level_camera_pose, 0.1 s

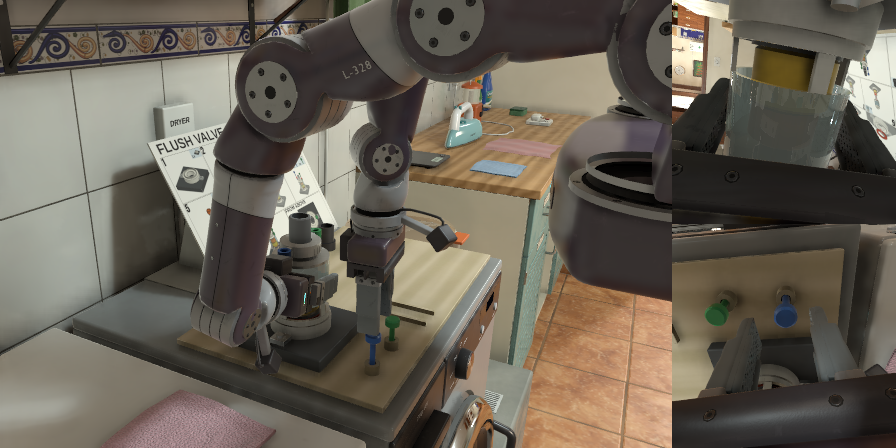R 58 388 695, 1 100 1, -37 1 -93, 44. L -45 383 792, 33 25 91, -94 0 34, 85. Base. Camera 1339, 1 35 94, 100 -2 0
R515597424501600501463501407044 L489596448533525591406500534085 B500500500

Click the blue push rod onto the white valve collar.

R515599424 L489596448533525591406500534075
